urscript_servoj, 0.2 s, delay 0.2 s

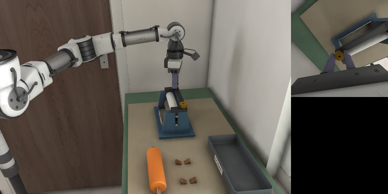R joints -57 92 85 72 -90 -95 -165, 821 227 149, 1 1 -100, -50 -87 -1, 28. Torso joints 637. Base. Camera 463 -614 583, 22 85 -48, 96 -28 -5
servoj([-1.0003, 1.6140, 1.4789, 1.2567, -1.5756, -1.6634, -2.8756])
rq_move(190)
set_torso([0.637])
set_base([0.000, 0.000, 0.0000])

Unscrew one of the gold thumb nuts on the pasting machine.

servoj([-1.0035, 1.6180, 1.4787, 1.2586, -1.5789, -1.6592, -2.6512])
rq_move(166)
set_torso([0.635])
set_base([0.000, 0.000, 0.0001])
